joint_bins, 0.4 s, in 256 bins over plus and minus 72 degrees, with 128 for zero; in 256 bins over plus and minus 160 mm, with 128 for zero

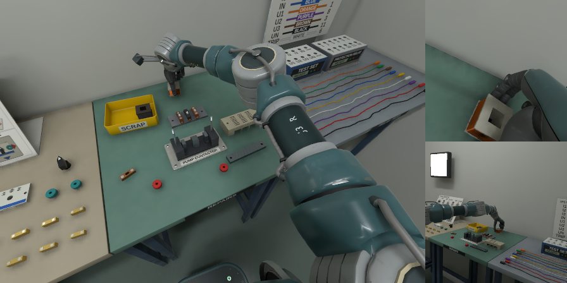R joints 93 12 -110 42 -101 51 -132, 793 -78 30, 0 0 -100, 99 -12 0, 62, tips 15 8 125, 24 86 126, 7 86 125, -10 41 66, -21 39 60. Torso joints 648. Base. Camera 127 -26 483, 59 -20 -79, -32 -95 0

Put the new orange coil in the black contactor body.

128 128 128 127 128 128 127 148 128 131 128 128 125 128 128 124 128 128 128 128 128 128 128 128 128 128 128
